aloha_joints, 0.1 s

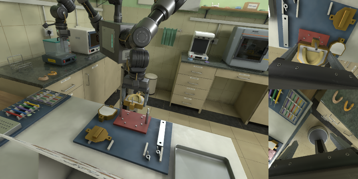R joints 145 -9 -130 99 -31 46 -157, 457 22 285, 0 0 -100, 0 -100 0, 110. L joints -1 130 -37 119 -39 19 -27, 282 606 159, 0 1 -100, 61 -79 0, 96. Torso joints 737. Base. Camera 627 1047 526, -54 -70 -48, -82 57 9
[-0.025, 2.273, -0.651, 2.081, -0.676, 0.327, -0.476, 0.87, 2.526, -0.160, -2.277, 1.725, -0.541, 0.809, -2.735, 1.00, 0.737, 0.000, 0.000, 0.000]

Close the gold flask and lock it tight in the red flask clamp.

[-0.025, 2.277, -0.649, 2.080, -0.678, 0.333, -0.476, 0.78, 2.526, -0.159, -2.277, 1.727, -0.540, 0.807, -2.735, 1.00, 0.737, 0.000, 0.000, 0.000]
